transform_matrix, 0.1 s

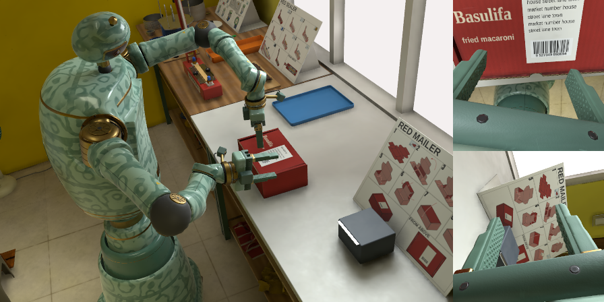R 521 -190 990, 96 22 -16, 15 4 99, 60. L 510 49 938, 0 -2 -100, -7 -100 2, 90. Base. Camera 408 -1283 1845, -1 81 -58, 99 -8 -13
right matrix: -0.224 0.153 0.963 0.521 0.975 0.035 0.221 -0.190 0.000 0.988 -0.157 0.990; gripper: 0.060
left matrix: 0.998 -0.069 0.001 0.510 -0.068 -0.998 -0.015 0.049 0.002 0.015 -1.000 0.938; gripper: 0.090
base: 0.000 0.000 0.000

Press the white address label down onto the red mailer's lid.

right matrix: -0.223 0.154 0.963 0.521 0.975 0.035 0.220 -0.190 0.000 0.988 -0.158 0.990
left matrix: 0.926 -0.377 0.001 0.510 -0.376 -0.926 -0.008 0.085 0.004 0.007 -1.000 0.962; gripper: 0.095
